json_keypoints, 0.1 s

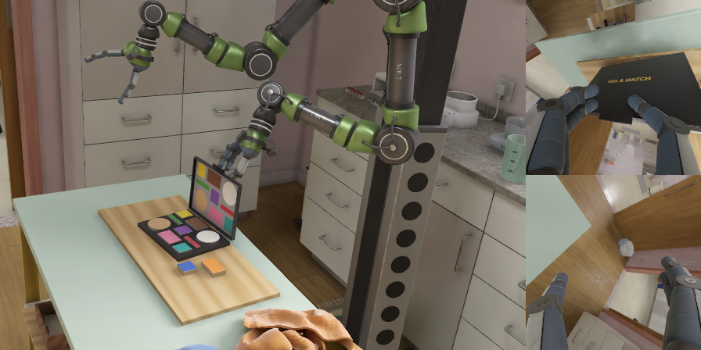R 756 -208 341, 77 -1 -64, 62 -23 75, 126, tips 0 -75 146, 12 74 147, -12 74 147. L 430 88 179, 49 -23 -84, 1 97 -26, 41, tips 0 30 146, 12 -28 147, -12 -28 147. Camera 681 1605 871, -21 -89 -41, -98 19 9
{"right": {"points": [663.1, -206.8, 417.2, 710.7, -190.8, 286.0, 800.9, -224.5, 395.9], "thumb": [0.0, -74.9, 145.6], "index": [11.5, 73.7, 146.7], "middle": [-11.5, 73.7, 146.7]}, "left": {"points": [371.2, 115.4, 280.2, 430.1, 117.1, 171.3, 429.7, 58.5, 187.1], "thumb": [0.0, 29.5, 145.9], "index": [11.5, -28.2, 146.8], "middle": [-11.5, -28.4, 146.7]}}

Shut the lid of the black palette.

{"right": {"points": [663.5, -206.8, 417.0, 711.1, -190.8, 285.8, 801.2, -224.5, 395.7], "index": [11.5, 73.6, 146.7], "middle": [-11.5, 73.6, 146.7]}, "left": {"points": [418.2, 131.7, 288.1, 469.1, 137.3, 175.4, 470.8, 78.0, 189.7], "thumb": [0.0, 29.2, 145.4], "index": [11.5, -27.9, 146.8], "middle": [-11.5, -28.2, 146.7]}}
